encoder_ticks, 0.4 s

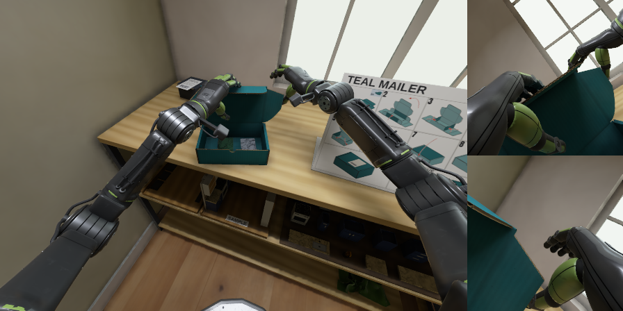R joints 65 37 -48 78 52 -28 14, 727 -184 1036, 64 31 -70, 66 23 71, 84, tips 15 -3 124, 21 96 125, 4 97 125, -13 97 122, -28 97 106. L joints 51 18 -41 99 18 -39 27, 630 -19 1044, 67 -43 -60, -51 33 -80, 87, tips 15 3 125, 21 -99 125, 4 -98 125, -13 -97 122, -27 -97 106. Torso joints 349. Base. Camera 105 -4 1322, 72 -3 -70, -4 -100 0
2784,2472,1507,2934,2639,1734,2211,84,15,-3,124,21,96,125,4,97,125,-13,97,122,-28,97,106,2633,2247,1584,3176,2256,1604,2359,87,15,3,125,21,-99,125,4,-98,125,-13,-97,122,-27,-97,106,349,0,0,2048

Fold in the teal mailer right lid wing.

2763,2489,1521,2966,2646,1741,2227,85,15,-3,124,21,97,125,4,97,125,-13,97,122,-28,97,106,2632,2247,1581,3172,2258,1602,2358,71,16,3,125,21,-92,126,4,-95,125,-12,-98,121,-27,-98,106,349,0,0,2048
